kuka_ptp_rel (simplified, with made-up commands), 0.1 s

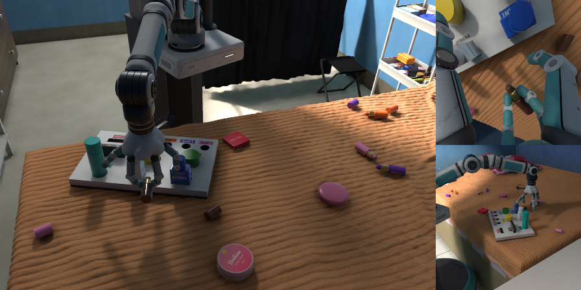R joints 41 58 48 0 75 -7, 599 -475 763, -1 0 -100, 82 -57 -1, 98, tips 0 -123 124, 62 -20 147, 15 18 145, -15 19 146, -112 -36 130. Torso joints 464. Base. Camera 1283 -781 1398, -64 49 -59, 61 80 1

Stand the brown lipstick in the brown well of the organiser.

PTP_REL {A1 -0.04, A2 -0.03, A3 -0.35, A4 0.00, A5 0.38, A6 0.04}
GRIP(82.7)
